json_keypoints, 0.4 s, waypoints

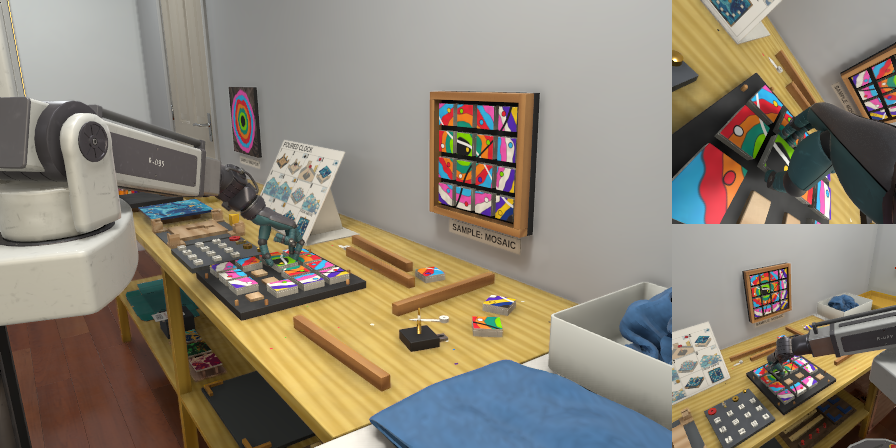R 434 441 843, 6 -21 -98, 96 27 0, 46, tips 15 14 122, 23 74 123, 6 75 123, -8 29 65, -17 31 56. Base. Camera 271 -889 1289, 21 94 -26, 97 -23 -4
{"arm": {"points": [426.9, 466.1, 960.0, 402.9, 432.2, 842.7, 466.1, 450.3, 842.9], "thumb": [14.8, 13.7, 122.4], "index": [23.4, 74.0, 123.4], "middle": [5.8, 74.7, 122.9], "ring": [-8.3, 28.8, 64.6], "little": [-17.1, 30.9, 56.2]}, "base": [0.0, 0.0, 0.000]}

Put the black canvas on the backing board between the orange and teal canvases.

{"arm": {"points": [427.2, 465.7, 961.0, 401.9, 431.5, 843.7, 467.6, 450.3, 843.9], "thumb": [14.9, 12.5, 122.5], "index": [23.5, 76.0, 123.5], "middle": [5.8, 75.7, 122.9], "ring": [-8.7, 29.1, 64.6], "little": [-16.6, 30.9, 56.5]}, "base": [0.1, -0.2, 0.000]}
